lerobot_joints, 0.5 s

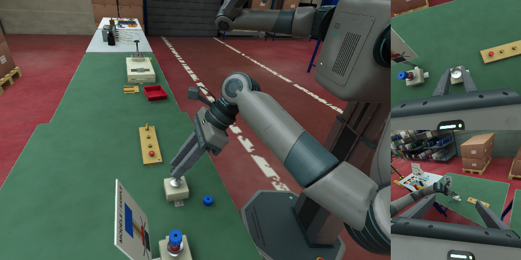R joints 82 31 -34 140 -99 90 68, 467 -24 466, 47 71 -53, 66 -68 -33, 128. L joints 43 47 -43 119 -142 94 56, 649 317 94, 53 7 -84, 14 -99 0, 32. Torso joints 780. Camera 632 749 496, -5 -84 -54, -100 1 6
{"right_j1.pos": 81.7, "right_j2.pos": 31.0, "right_j3.pos": -33.8, "right_j4.pos": 140.5, "right_j5.pos": -98.9, "right_j6.pos": 90.0, "right_j7.pos": 68.3, "right_grip.pos": 100, "left_j1.pos": 43.0, "left_j2.pos": 47.3, "left_j3.pos": -43.0, "left_j4.pos": 118.7, "left_j5.pos": -141.9, "left_j6.pos": 93.6, "left_j7.pos": 55.8, "left_grip.pos": 25, "t1.pos": 780.3}

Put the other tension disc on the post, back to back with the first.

{"right_j1.pos": 81.7, "right_j2.pos": 31.0, "right_j3.pos": -33.8, "right_j4.pos": 140.5, "right_j5.pos": -98.9, "right_j6.pos": 90.0, "right_j7.pos": 68.3, "right_grip.pos": 100, "left_j1.pos": 42.0, "left_j2.pos": 47.2, "left_j3.pos": -43.4, "left_j4.pos": 118.1, "left_j5.pos": -143.0, "left_j6.pos": 92.3, "left_j7.pos": 55.8, "left_grip.pos": 21, "t1.pos": 780.3}
